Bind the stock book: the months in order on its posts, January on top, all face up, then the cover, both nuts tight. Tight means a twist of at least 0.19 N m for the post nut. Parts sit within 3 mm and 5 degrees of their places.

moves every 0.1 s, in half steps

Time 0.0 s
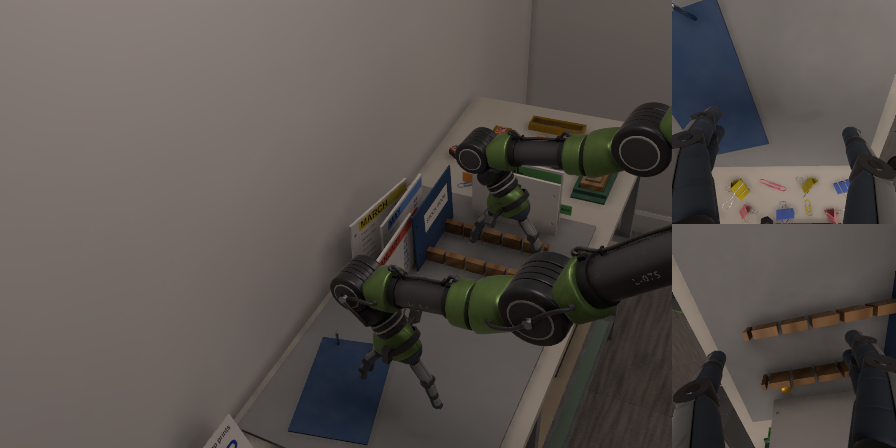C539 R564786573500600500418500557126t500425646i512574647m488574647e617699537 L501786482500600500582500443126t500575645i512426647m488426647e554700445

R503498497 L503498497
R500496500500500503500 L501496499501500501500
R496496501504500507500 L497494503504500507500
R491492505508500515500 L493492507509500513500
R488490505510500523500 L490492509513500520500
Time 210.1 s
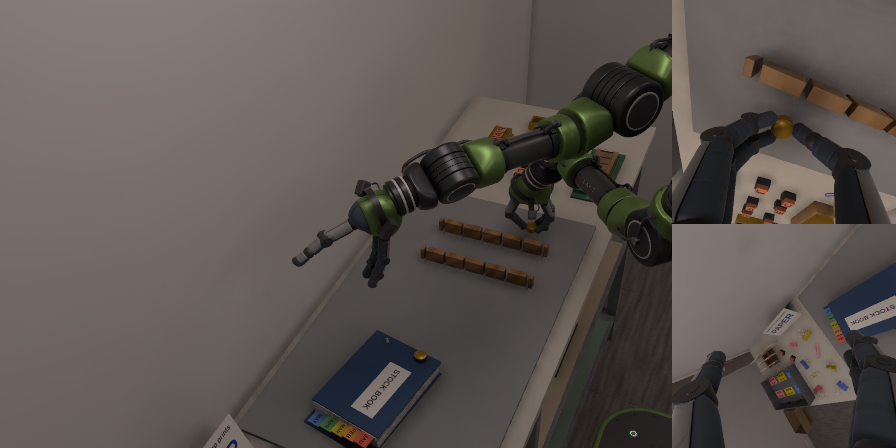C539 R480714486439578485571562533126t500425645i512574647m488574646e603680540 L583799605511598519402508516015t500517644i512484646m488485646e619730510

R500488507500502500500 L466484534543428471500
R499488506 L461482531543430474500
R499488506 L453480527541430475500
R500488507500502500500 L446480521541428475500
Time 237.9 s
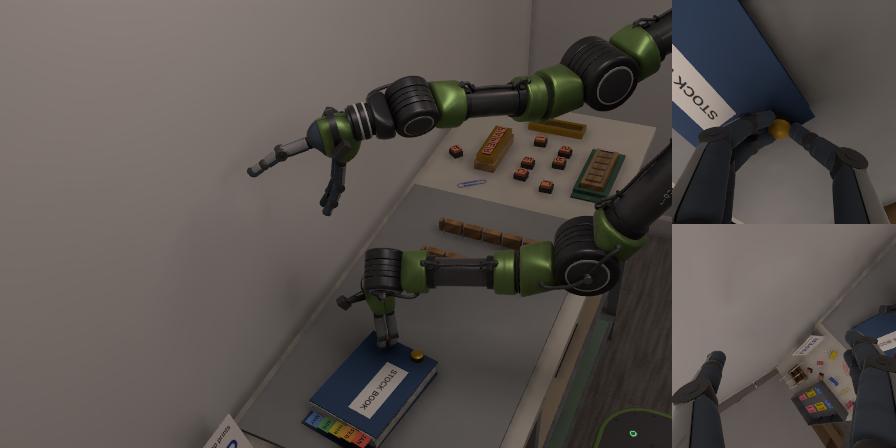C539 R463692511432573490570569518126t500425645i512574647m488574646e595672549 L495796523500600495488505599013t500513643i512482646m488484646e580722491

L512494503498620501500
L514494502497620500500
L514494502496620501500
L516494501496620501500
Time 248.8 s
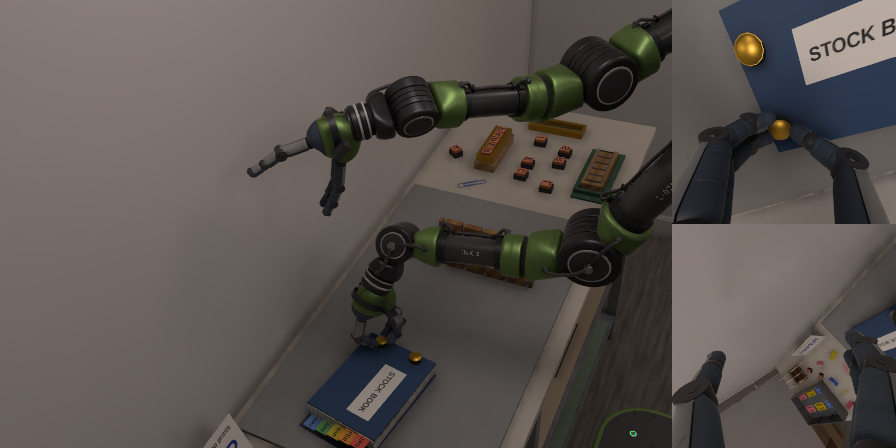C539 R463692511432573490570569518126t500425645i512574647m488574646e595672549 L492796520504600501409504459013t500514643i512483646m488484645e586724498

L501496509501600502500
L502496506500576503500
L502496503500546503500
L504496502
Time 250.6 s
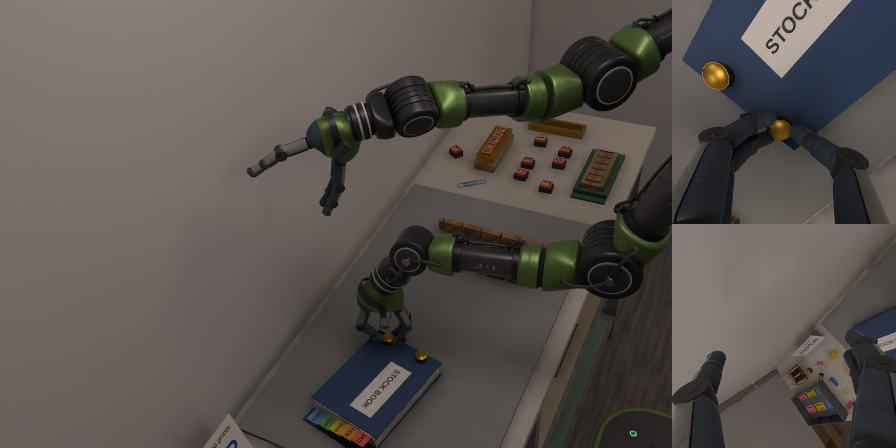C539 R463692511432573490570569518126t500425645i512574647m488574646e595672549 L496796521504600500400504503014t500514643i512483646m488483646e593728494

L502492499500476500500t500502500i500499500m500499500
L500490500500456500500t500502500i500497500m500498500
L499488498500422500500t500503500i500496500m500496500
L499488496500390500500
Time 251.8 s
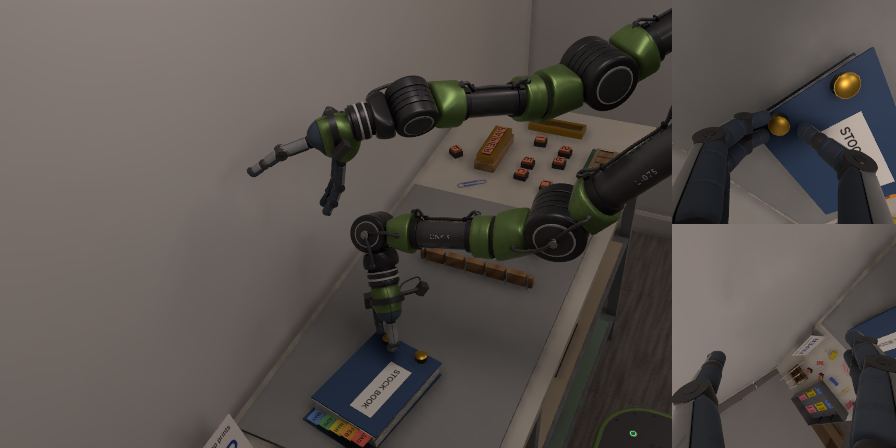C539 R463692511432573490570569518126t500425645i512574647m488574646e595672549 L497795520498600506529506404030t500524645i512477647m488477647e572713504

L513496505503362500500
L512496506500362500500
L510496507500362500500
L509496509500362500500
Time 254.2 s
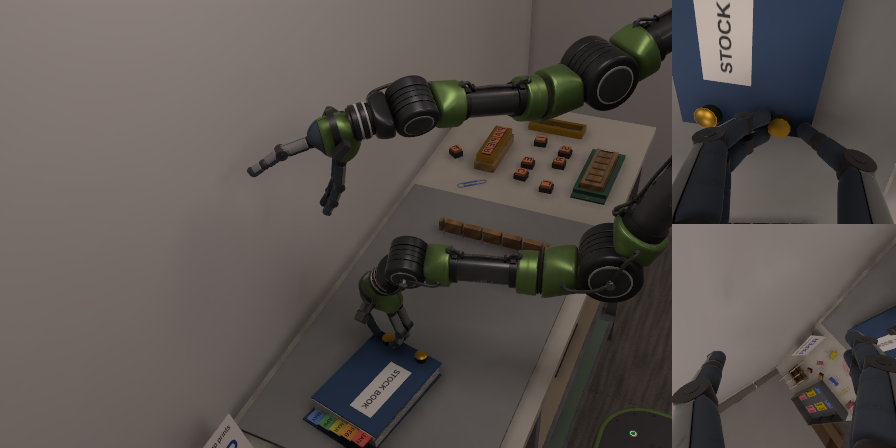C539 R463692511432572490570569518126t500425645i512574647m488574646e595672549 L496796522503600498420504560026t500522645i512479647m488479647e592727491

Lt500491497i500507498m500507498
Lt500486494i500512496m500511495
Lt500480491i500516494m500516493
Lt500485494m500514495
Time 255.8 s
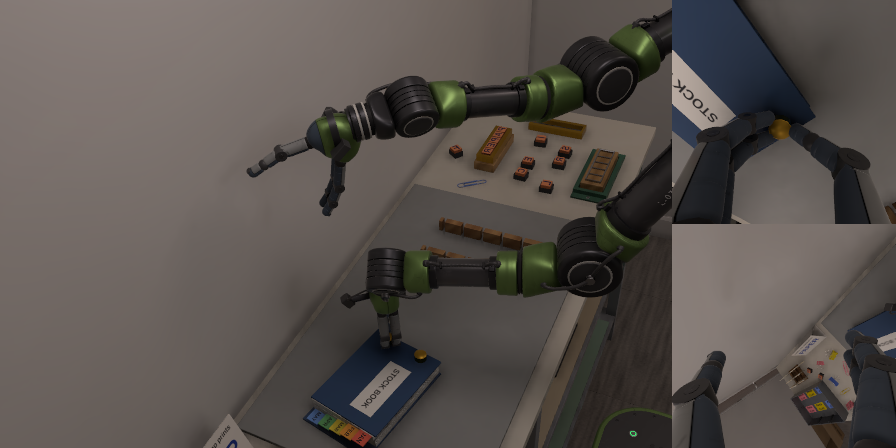C539 R463692511432573490570569518126t500425645i512574647m488574646e595672549 L497796523500600495494505600014t500514643i512482646m488484645e583723491

L512494503502618499500
L514496502500618500500
L514496502500618500500
L514496500497620500500
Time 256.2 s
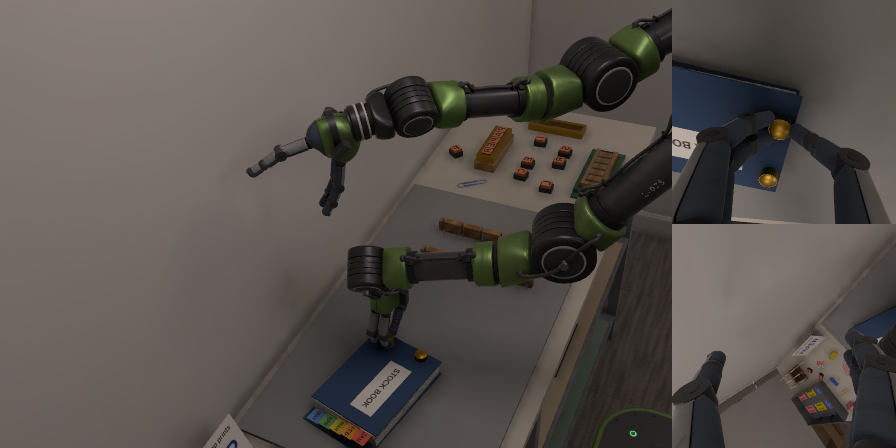C539 R463692511432573490570569518126t500425645i512574647m488574646e595672549 L498796523496600496561506579014t500514643i512482646m488484645e573716494

L513494498497620500500
L514496495497620500500
L513496493499618498500
L510494490500618500500
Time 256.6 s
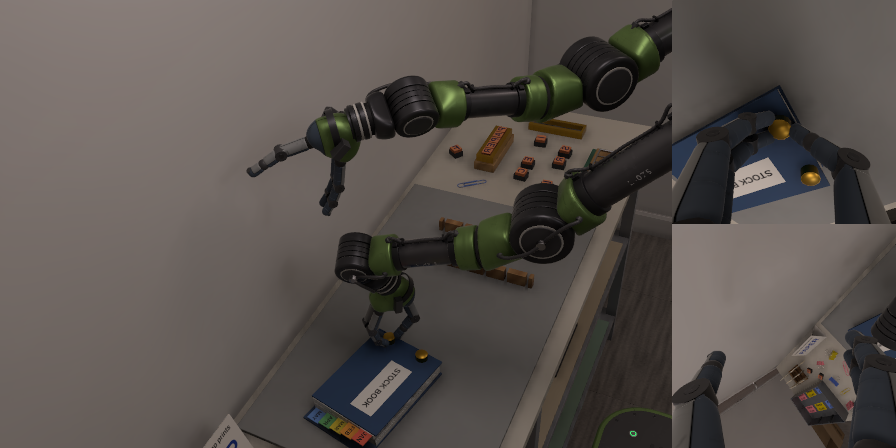C539 R463692512432573490570569518126t500425645i512574647m488574646e595672549 L498796522493600499598507520014t500514643i512482646m488484645e565709498

L510494490499618498500
L507496490497618500500
L505496489497618500500
L502496489499618498500
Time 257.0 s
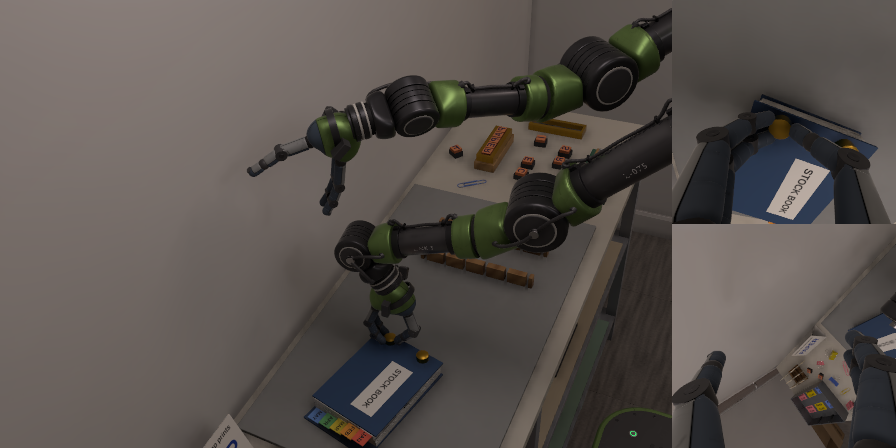C539 R463692512432573490570569518126t500425645i512574647m488574646e596672549 L499796521494600504587507450014t500514643i512482646m488484645e564707502

L499496488499616498500
L497494492497616500500
L494496495497618500500
L493496497496618501500
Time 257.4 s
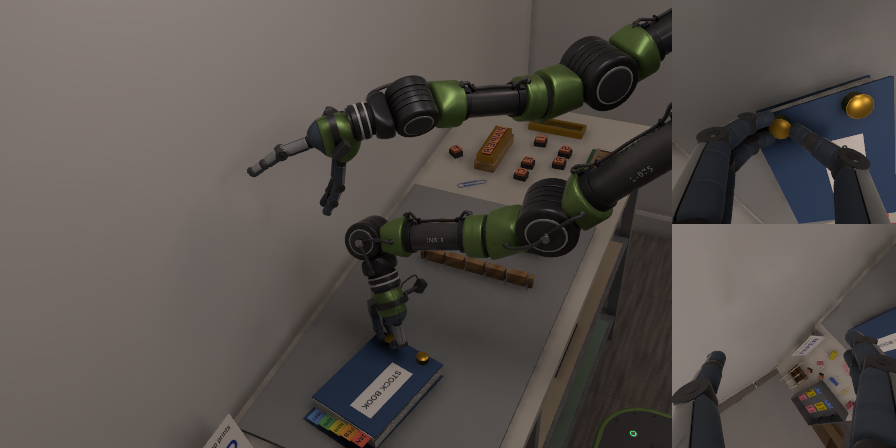C539 R463692511432573490570569518126t500425645i512574647m488574646e595672549 L498796520499600506533506406014t500514643i512482646m488485645e569711504

L494494499496618501500
L494494499496618501500
L494494502497618502500
L495496503497618502500t500485494i500519493m500512496
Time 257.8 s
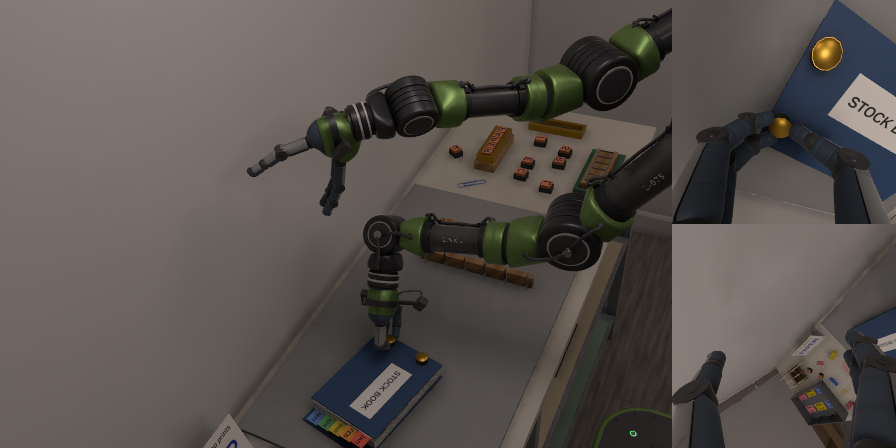C539 R463692511432573490570569518126t500425645i512574647m488574646e595672549 L496796520502600504463504407013t500514643i512481646m488486645e579719502

L496496505500616503500
L496496505500616503500
L496496505500606503500
L504498499500464500500
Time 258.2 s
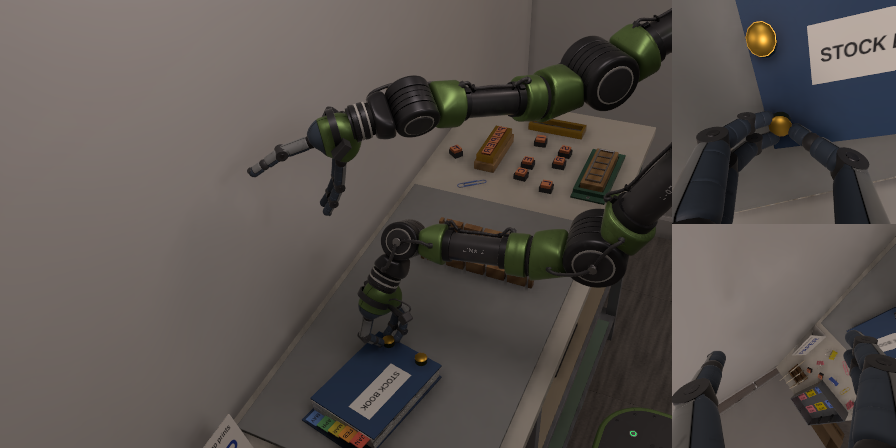C539 R463692511432573490570569518126t500425645i512574647m488574646e595672549 L495796521503600502414504448011t500513643i512481646m488489645e588725498

Lt500484493i500522491m500509496
hold
L506498498
Lm500506498
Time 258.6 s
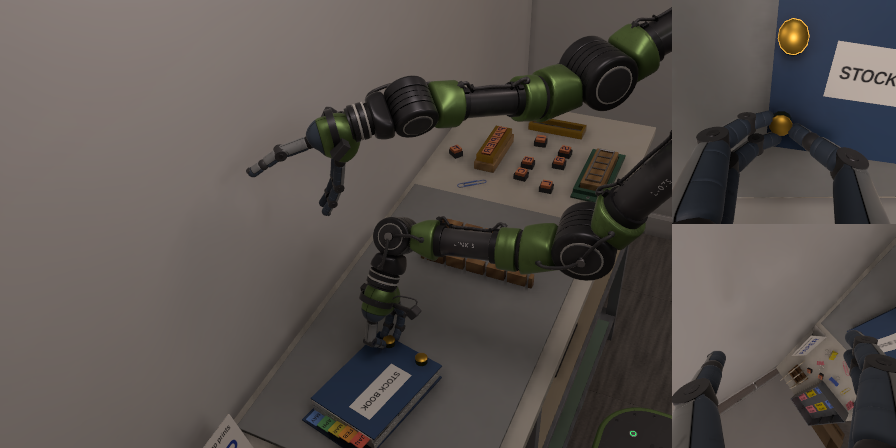C539 R463692512432573490570569518126t500425645i512574647m488574646e595672549 L495796520503600503439504421011t500513643i512481646m488490644e584722500

L506498498498498501500t500492497i500512497m500503499
L506496498498496501500t500499500i500501500m500501500
L506494498498486501500t500502500i500499500m500499500
L507492495498468501500t500502500i500497500m500498500
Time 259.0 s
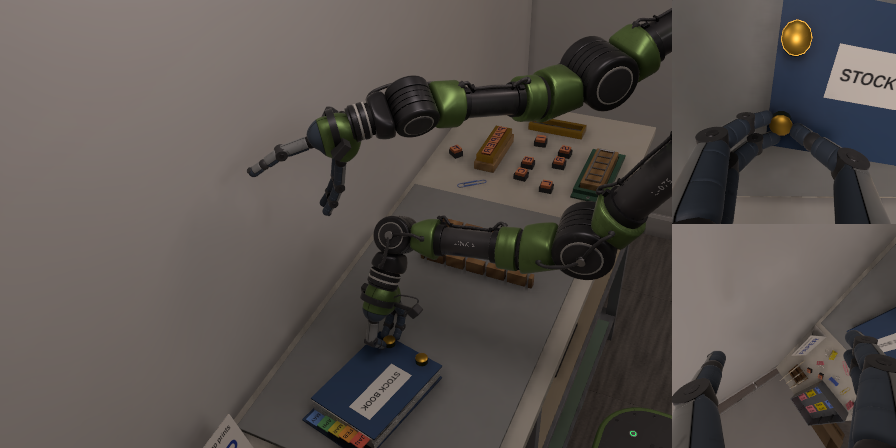C539 R463692511432573490570569518126t500425645i512574647m488574646e595672549 L496796520502600503442503418015t500516644i512479647m488489645e584722500

L509492491500440500500t500503499i500497499m500496499
L512492489502412499500t500505501i500496500m500491500
L513496491502412499500t500507501i500496500m500490500
L509500496500442500500t500506502i500499500m500490501
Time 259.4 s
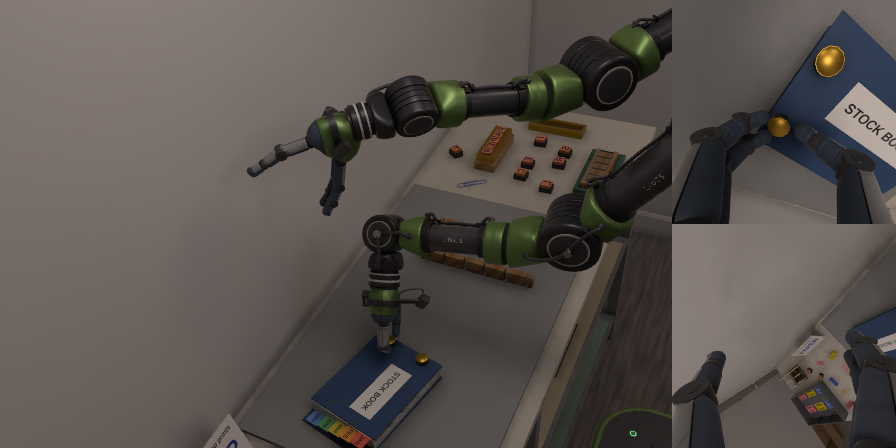C539 R463692511432573490570569518126t500425645i512574647m488574646e595672549 L497796518500600504486504401028t500521644i512475647m488479646e579719502

L506504501i500501500m500492501
L504502502t500502501m500497501
Lm500501500
Lt500502501
Lm500502500
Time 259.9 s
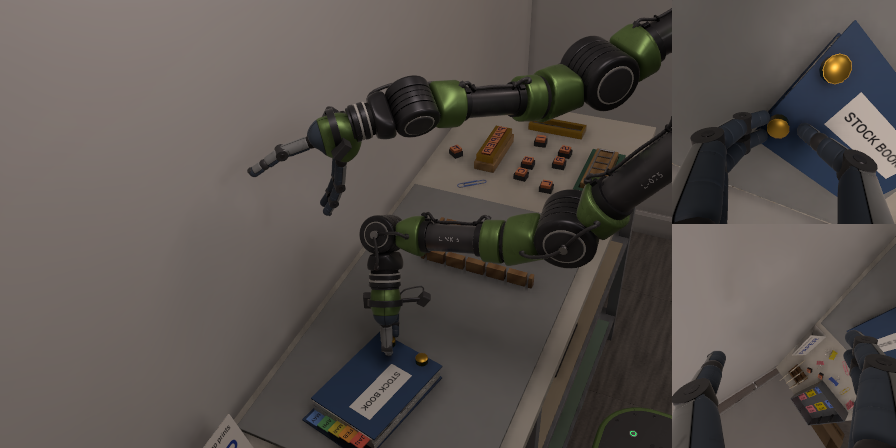C539 R463692511432572490570569518126t500425645i512574647m488574646e595672549 L497796518500600504492504400031t500524645i512476647m488475646e577717503

hold
Lt500492500i500508500m500507500
Lt500498500i500501500m500501500
L503502500t500491497i500507498m500506498
Lt500486494i500512496m500511496
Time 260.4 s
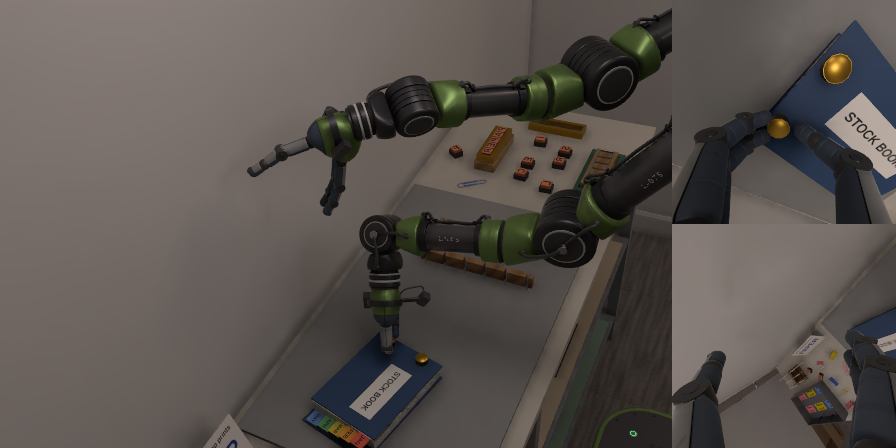C539 R463692511432572490570569518126t500425645i512574647m488574646e595672549 L497796519500600503492503400025t500520645i512478647m488479646e577717503

Lt500481491i500517494m500515495
L502498499
Lt500485493i500516494m500515495
Lt500486494
Li500517494
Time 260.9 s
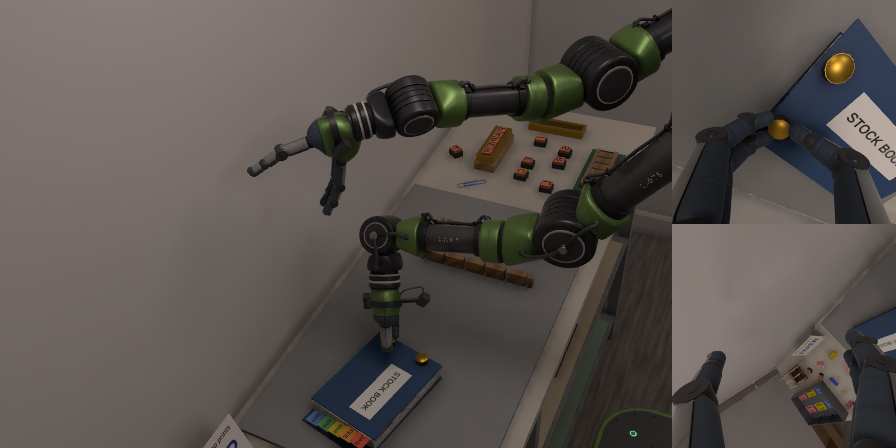C539 R463692512432572490570569518126t500425645i512574647m488574646e595672549 L497796519500600504491504400015t500513642i512481646m488482645e577717503

hold
L502498499500504500500
L502498499500512500500
L500498497498522501500
L500498497497534500500
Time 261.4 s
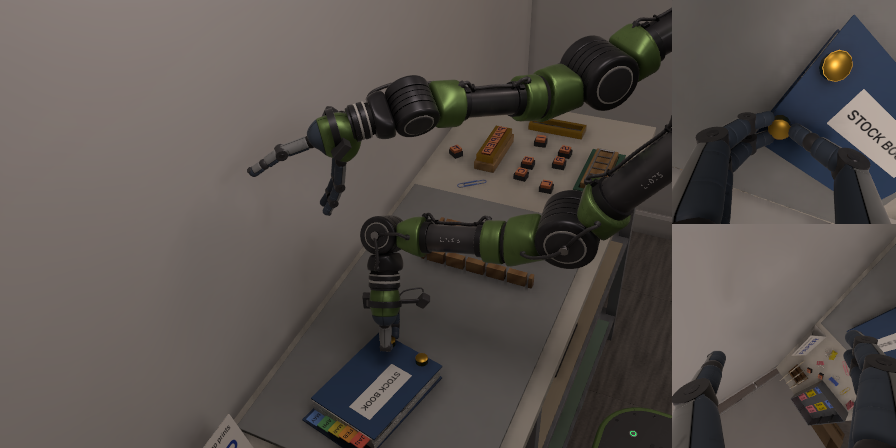C539 R463692512432573490570569518126t500425645i512574647m488574646e595672549 L497796519501600504485504401014t500513642i512481646m488483645e577718502

L499496498497542500500
L499498498498546501500
L500498500498546501500
L500496500498546501500m500512496
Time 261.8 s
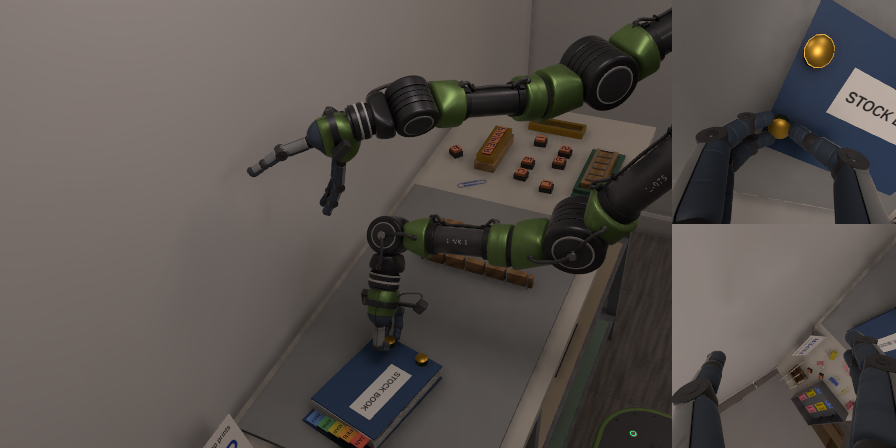C539 R463692512432573490570569518126t500425645i512574647m488574646e595672549 L496796519502600503461504408013t500513642i512481646m488485645e581720501

L502496499498548501500
L502496499498548501500m500509496
L500498500500548500500
L500498500500548500500
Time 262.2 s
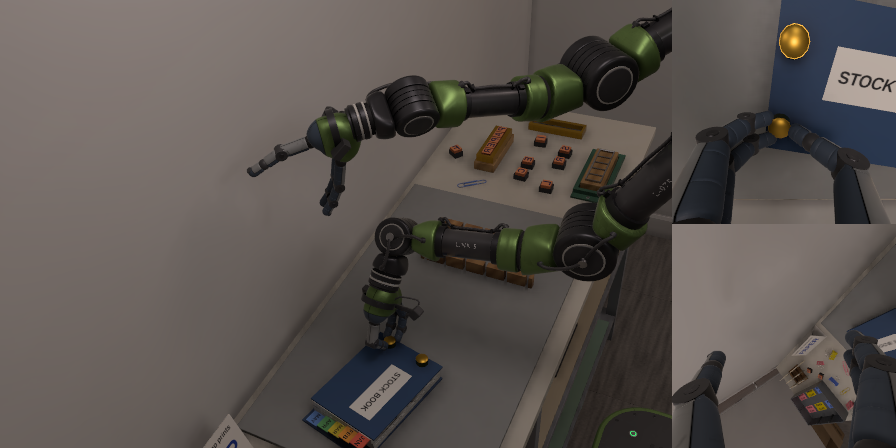C539 R463692511432573490570569518126t500425645i512574647m488574646e595672549 L496796519503600502440503420013t500513642i512481646m488485645e585723500

L500496500501542502500
L500496500500532503500
L500496500500524503500t500486494i500519493m500510496
L500496500498520501500
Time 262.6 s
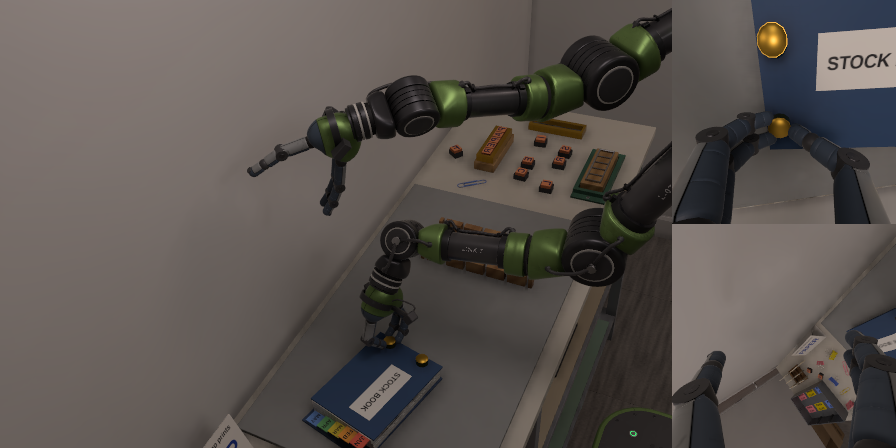C539 R463692511432573490570569518126t500425645i512574647m488574646e595672549 L496796519503600502423503436013t500513642i512481646m488485645e588725498

L500496500500518500500
L500496500500518500500
L500496500501518502500
L500496500500518503500
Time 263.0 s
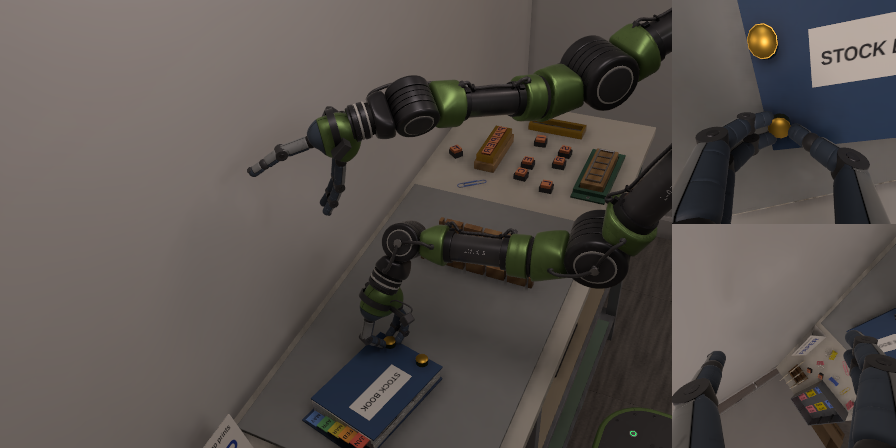C539 R463692512432573490570569518126t500425645i512574647m488574646e595672549 L496796519504600502417504444013t500513642i512481646m488486645e589725497

L500496500500516503500
L500496500498516501500
L500496500500516500500
L500496500500518500500
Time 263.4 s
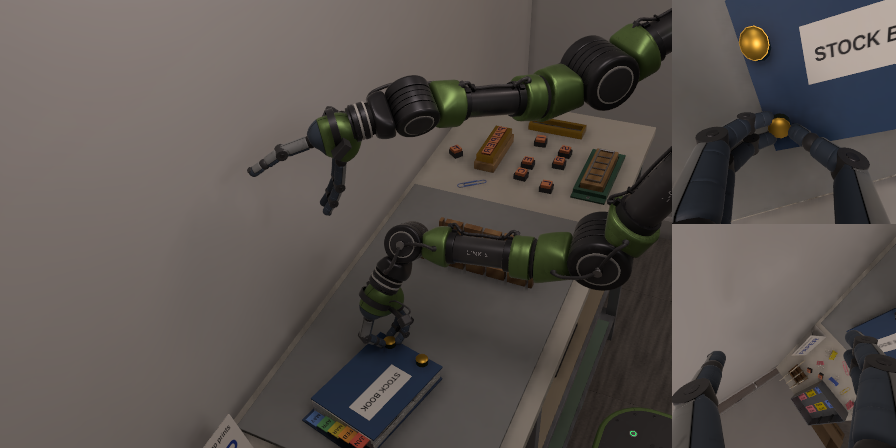C539 R463692511432572490570569518126t500425645i512574647m488574646e595672549 L496796520503600501413503451013t500513642i512481646m488486645e590726497

L500496500501518502500
L500496500500518503500
L500496500500518503500
L500496500498518501500
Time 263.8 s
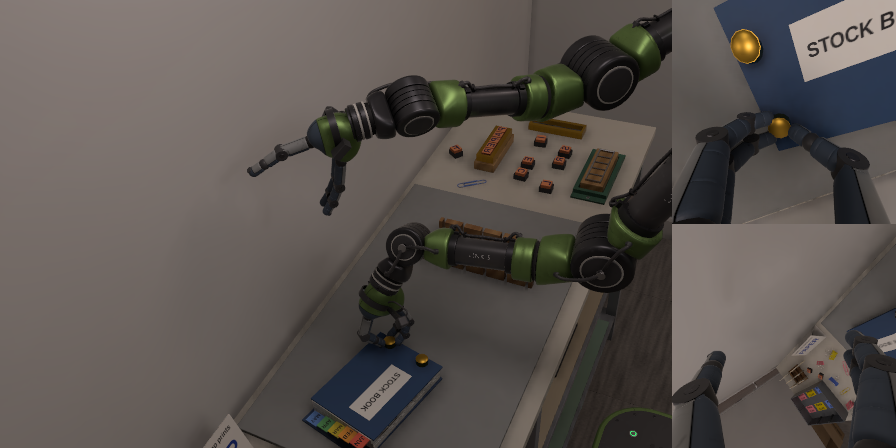C539 R463692511432572490570569518126t500425645i512574647m488574646e595672549 L496796520503600501408503460013t500513642i512481646m488486645e591726496

L500496500500518500500
L500496500500518500500
L500496500501514502500
hold
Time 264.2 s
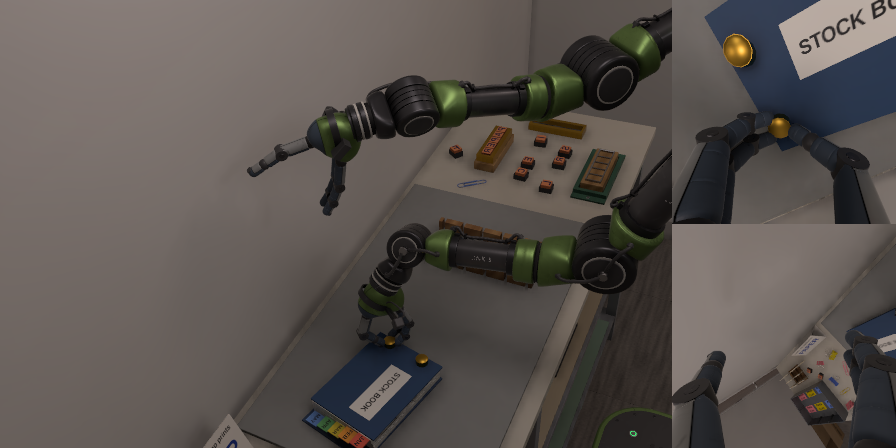C539 R463692512432573490570569518126t500425645i512574647m488574646e595672549 L496796520504600500405504469013t500513642i512481646m488486645e591727495

hold
hold
L500498500498516501500
L500498500498530501500
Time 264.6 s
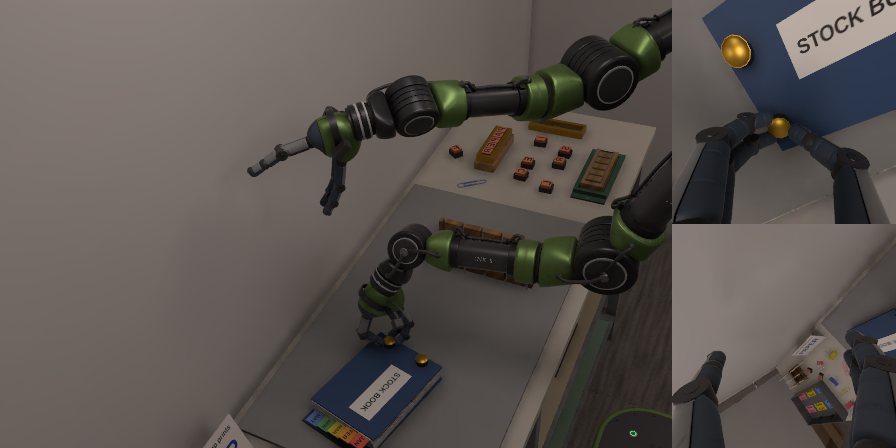C539 R463692511432573490570569518126t500425645i512574647m488574646e595672549 L496796520504600501404504471013t500513642i512481646m488486645e592727495

L500496500500540500500
L500496500500540500500
L499496498501530502500
hold
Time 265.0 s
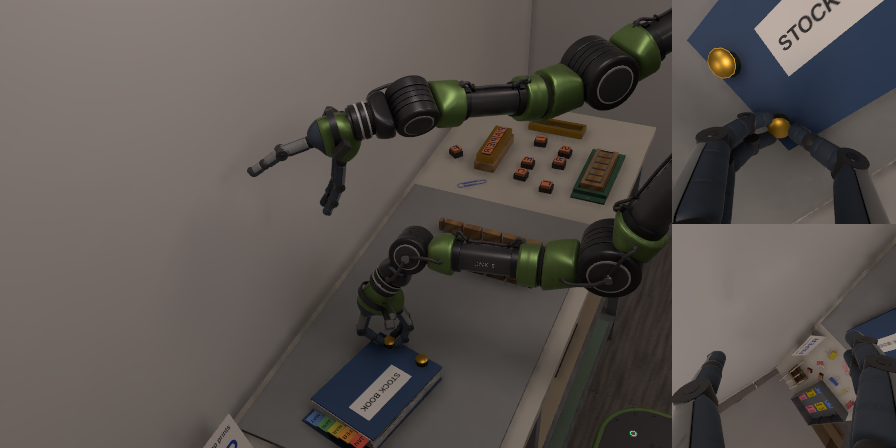C539 R463692512432573490570569518126t500425645i512574647m488574646e595672549 L496796520504600500400504492013t500513642i512481646m488485645e593727494

hold
hold
hold
L503498500500500500500
hold
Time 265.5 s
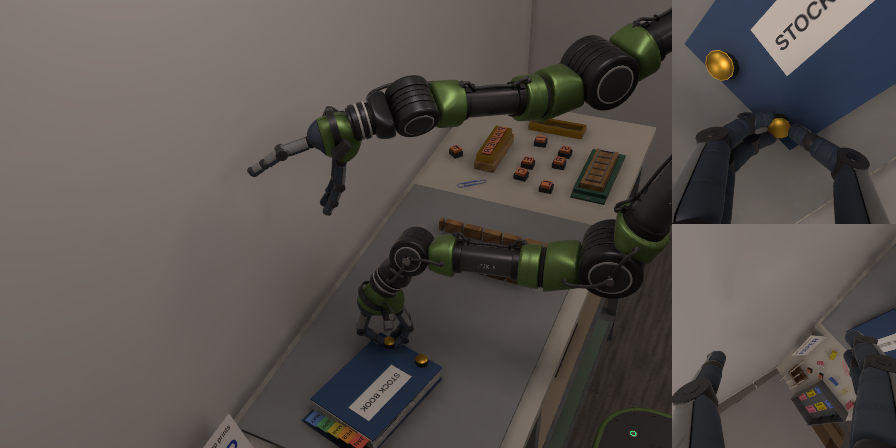C539 R463692512432573490570569518126t500425645i512574647m488574646e595672549 L496796520504600500400504493013t500513642i512481646m488485645e593728494

hold
hold
L503498500500500500500
hold
hold
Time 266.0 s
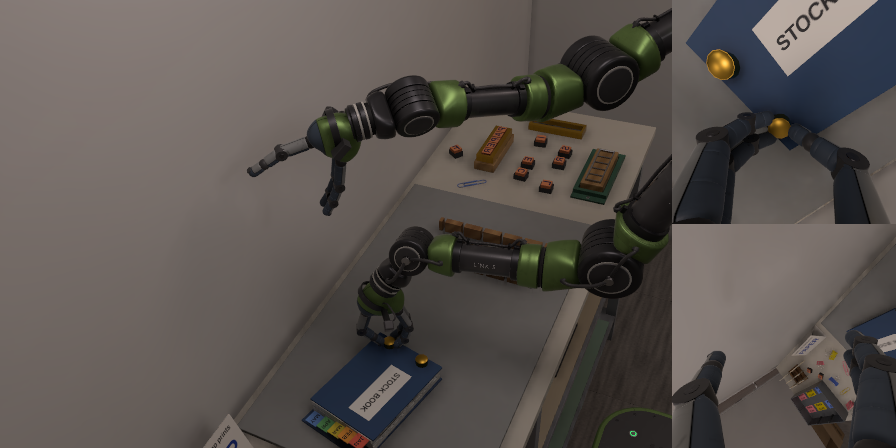C539 R463692511432573490570569518126t500425645i512574647m488574646e595672549 L496797520504600500400504493013t500513642i512481646m488485645e593728494

hold
Lt500490497i500514495m500507498
L500496500500504503500t500497499i500504499m500502499
L500496500500506503500t500501500i500499500m500499500
Lt500502500i500498500m500498500
Lt500503500i500498500m500497500
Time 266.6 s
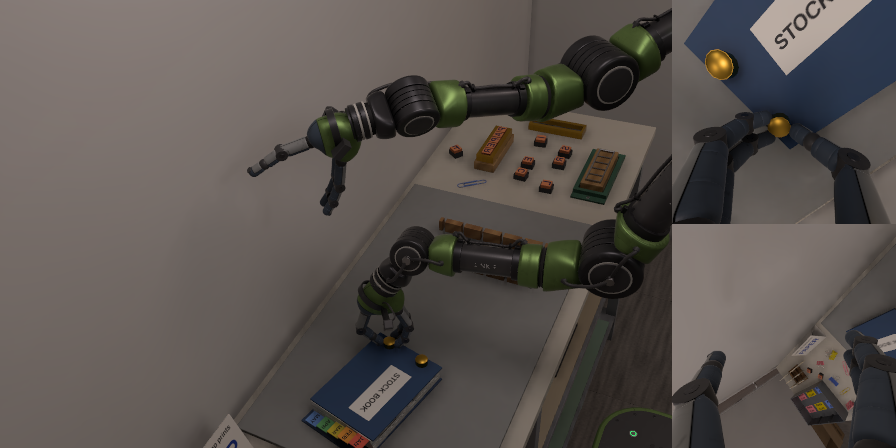C539 R463692512432573490570569518126t500425645i512574647m488574646e595672549 L496796520503600500400503495017t500515643i512478646m488484645e593728494

L502498499t500505500i500497500m500495500
Lt500510502i500493500m500490501
Lt500511502i500492500m500488501
Li500495500m500491501
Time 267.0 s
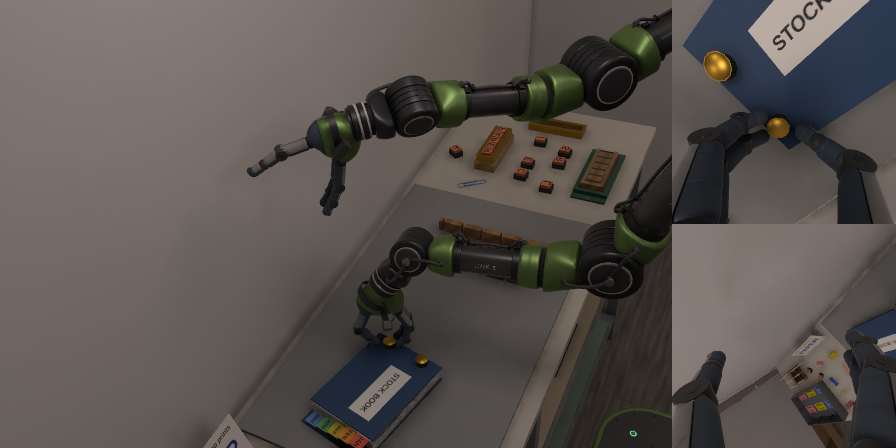C539 R463692511432573490570569518126t500425645i512574647m488574646e595672549 L495796520503600500400503495032t500523644i512472646m488475646e593728494

Lt500507501i500499500m500496500
Lt500506501i500502500m500500501
Lt500506501m500501500
L503498500i500501500
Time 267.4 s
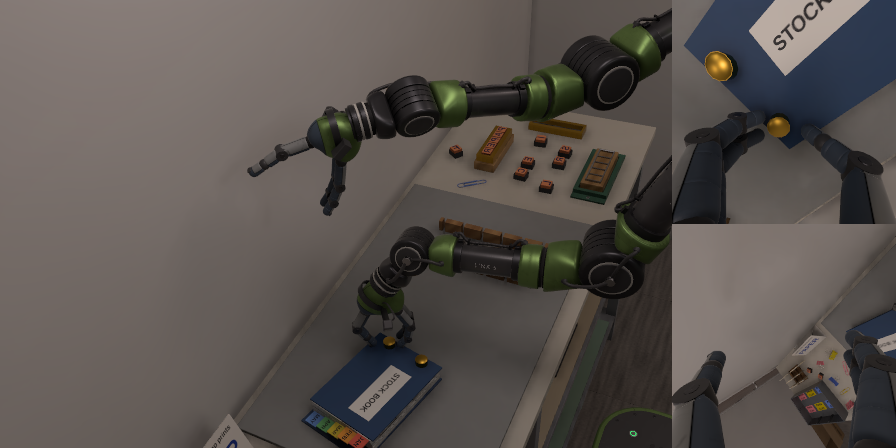C539 R463692511432572490570569518126t500425645i512574647m488574646e595672549 L496796520503600500400503495040t500528645i512472646m488471647e593728494

L503496500499500498500t500504501
L504492499t500503501
L507484500500500497500
L513472498t500500501
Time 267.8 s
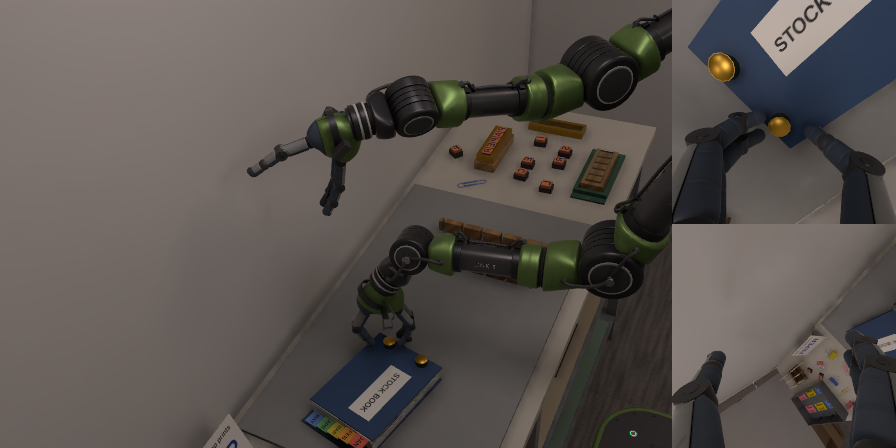C539 R463692511432573490570569518126t500425645i512574647m488574646e595672549 L496795520504600499400504495043t500532646i512472646m488472646e593728494

L526450496502500503500t500498500
L541432492503500510500
L555414488504500519500t500498499
L563410485507500524500
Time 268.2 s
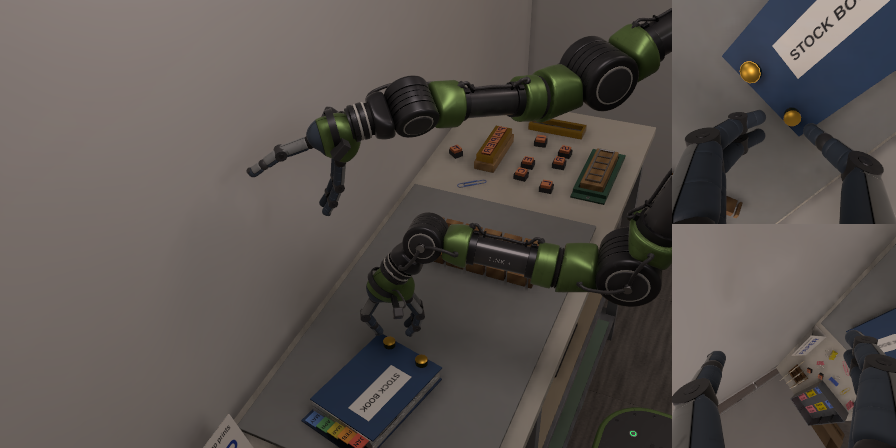C539 R463692511432573490570569518126t500425645i512574647m488574646e595672549 L501785518499600501400499495041t500530646i512472646m488472646e602731491

L556422485509500523500
L542444490507500517500
L521470495
L509488499
